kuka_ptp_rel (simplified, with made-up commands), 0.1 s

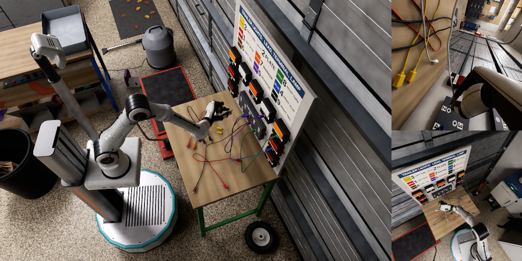R joints -13 34 112 -43 -60 -31, 722 305 145, 89 28 -36, -30 95 0, 0, tips 22 54 176, 22 82 179, 9 65 89, -15 62 79, -31 60 72. Torso joints 578. Base. Camera 557 -707 1564, -2 53 -85, 100 -5 -5

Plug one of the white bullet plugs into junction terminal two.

PTP_REL {A1 -0.08, A2 1.35, A3 -2.30, A4 -0.81, A5 0.62, A6 0.87}
